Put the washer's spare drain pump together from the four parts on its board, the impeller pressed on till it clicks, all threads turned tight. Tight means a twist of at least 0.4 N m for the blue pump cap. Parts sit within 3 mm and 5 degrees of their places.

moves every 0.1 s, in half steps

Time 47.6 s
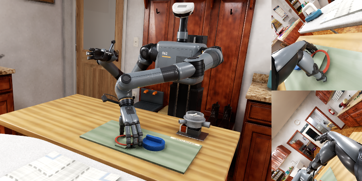C514 R454532566534496406406491467096t517487622i529606623m506607625r482607621e495595678 L496612474501600498460503592095t517510623i529399624m506397624r482397621e568540521

Lt500493501m500505500r500505500
Lt500497501i500503501m500501500r501506500
Lt500495502i499508502m500502501r501507500
Lt500492502i499509502m500503501
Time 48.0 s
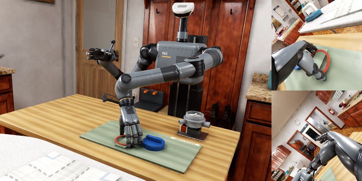C514 R454532566534496406406491467096t517487622i529606623m506607625r482607621e495595678 L496612474501600498460502591093t517508623i529399624m506398624r483404621e568540521

Lr500502500
Li499507501
hold
L499500503
L499494503
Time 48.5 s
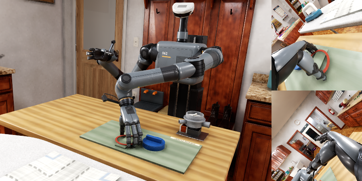C514 R454532566534496406406491467096t517487622i529606623m506607625r482607621e495595678 L496611474501600498460502591092t517507623i529400624m506398625r483406621e568540521

L498490501
L500488500
L502480499
L501470497
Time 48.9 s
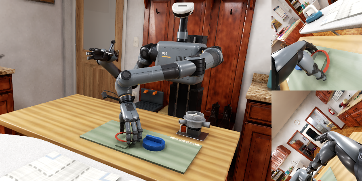C514 R454532566534496406406491467096t517487622i529606623m506607625r482607621e495595678 L496607474501600498460502592092t517507623i528400624m506398625r483406621e569538520

L501466497
L500464500
L501474502
hold
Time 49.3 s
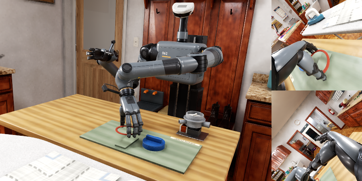C514 R454532566534496406406491467096t517487622i529606623m506607625r482607621e495595678 L496601474501600498460503592092t517507623i528400624m506398625r483406621e570534519

hold
hold
hold
L516490505
L534478514500498500500
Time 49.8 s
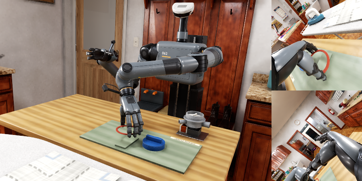C514 R454532566534496406406491467096t517487622i529606623m506607625r482607621e495595678 L497600475501600498460502592092t517507623i528400624m506398625r483406621e572534518

L555464524502494499500
L571456529502494499500
L582452532502494499500
L588452536503492496500
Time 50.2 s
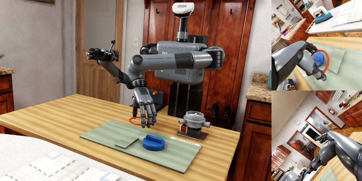C514 R454532566534496406406491467096t517487622i529606623m506607625r482607621e495595678 L511591480501600498456502590092t517507623i528400624m506398625r483406621e587527511

L590454540503490496500
L591458541504492498500
L592464540502492499500e584454498
L597470540501490497500e580440507
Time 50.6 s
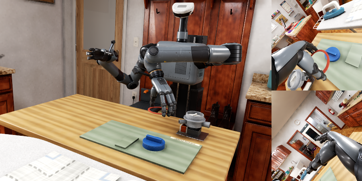C514 R454532566534496406406491466096t517487622i529606623m506607625r482607621e495595678 L531581489501600499451502587092t517507623i528400624m506398625r483406621e605519508

L598478542503490496500e580452511
L599484544504492498500
L601492543502490499500
L600500541502490499500
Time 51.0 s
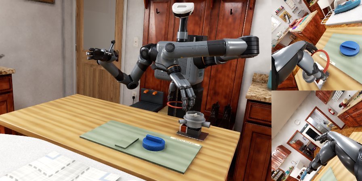C514 R454532566534496406406491467096t517487622i529606623m506607625r482607621e495595678 L553577498502600499445502583092t517507623i528400624m506398625r483406621e624512511

L594506539501492497500
L583512536501492497500
L561522527
L538526517502496499500
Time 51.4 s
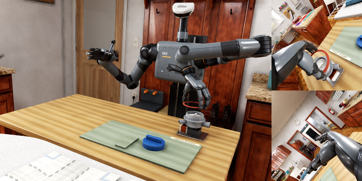C514 R454532566534496406406491466096t517487622i529606623m506607625r482607621e495595678 L570579506502600499441502581092t517507623i528400624m506398625r483406621e639512517

L517520507
hold
hold
hold
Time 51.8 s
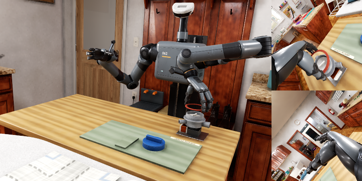C514 R454532566534496406406491467096t517487622i529606623m506607625r482607621e495595678 L572581506502600500440501580092t517507623i528400624m506398625r483406621e641512517

L502508499503500501500t502493502
L503514496505500504500
L504520495506500508500
L505524497508500512500
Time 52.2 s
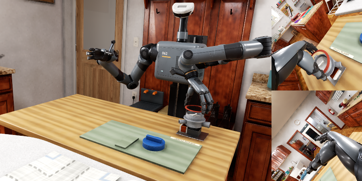C514 R454532566534496406406491467096t517487622i529606623m506607625r482607621e495595678 L573584506499600503440497580092t518508623i528400624m506399625r483406621e643513518

L505524497508500512500
L504520498505500511500t499492502
L502516499504500507500
L500512500
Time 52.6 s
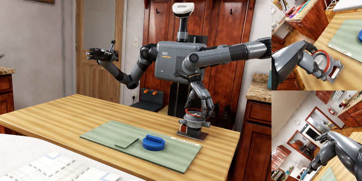C514 R454532566534496406406491467096t517487622i529606623m506607625r482607621e495595678 L573588506492599508440489580092t517508623i528400624m506399625r483406621e647513521

L500508500
L498506501
L496504502
L495504503
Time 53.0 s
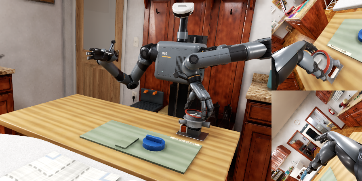C514 R454532566534496406406491467096t517487622i529606623m506607625r482607621e495595678 L573589506492599508440489579092t517508623i528400624m506399625r483406621e646514520

L495504503499500498500
L496504502497500495500
L497504504494500492500
L497506504493500490500
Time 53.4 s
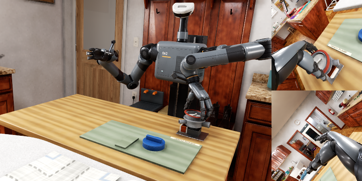C514 R454532566534496406406491467096t517487622i529606623m506607625r482607621e495595678 L572589506495600505440493580092t516508623i528400624m506399625r483406621e644514518

L496508502492500488500t502492502
L496510502492500488500
L498510501495500491500
L500510500
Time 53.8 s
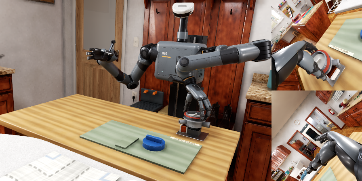C514 R454532566534496406406491467096t517487622i529606623m506607625r482607621e495595678 L572591506503600501440501580092t517507624i528400624m506398625r483406621e638516515

L502510499
L502510499
L500508500
L500508500
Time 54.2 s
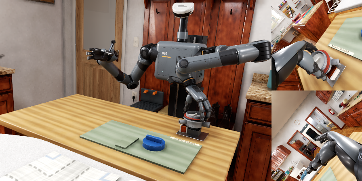C514 R454532566534496406406491467096t517487622i529606623m506607625r482607621e495595678 L572592506503600501440502580092t518508624i528400624m506399625r483406621e638517515

hold
hold
Lt500492501
hold
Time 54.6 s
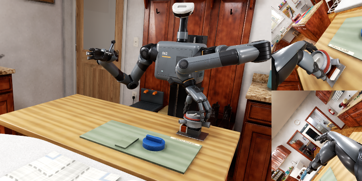C514 R454532566534496406406491467096t517487622i529606623m506607625r482607621e495595678 L572593506503600501440502580092t518508624i528400624m506399625r483406621e638517515

Lt500494501i500505501m500502500
Lt500498501i500502501m500501500
Lt500501500i500499500m500499500
Lt500501500i500498500m500498500r500498500
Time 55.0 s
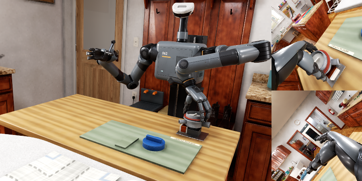C514 R454532566534496406406491467096t517487622i529606623m506607625r482607621e495595678 L572593506503600501440501580094t517509623i529400624m506398625r483406621e638517515

Lt501501500i500498500m500497500r500497500
Lt501502500i500498500m500497500r500497500
Lt500503499i501494499m500497500r499492500
Li500496499r499490500
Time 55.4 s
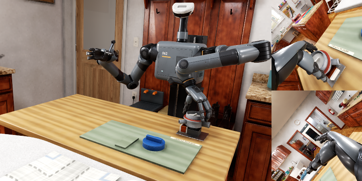C514 R454532566534496406406491467096t517487622i529606623m506607625r482607621e495595678 L572593506503600501440501580096t518511622i529396624m506395625r483401621e638517515

Lm500498500r499492500
hold
hold
L500494500
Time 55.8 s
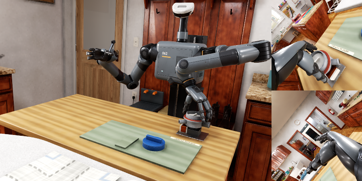C514 R454532566534496406406491467096t517487622i529606623m506607625r482607621e495595678 L572593506503600501440502580096t518513622i529393623m506393625r482393621e638517515

L500484500i500501500
L500476500t499500500
L500468500
L500460500
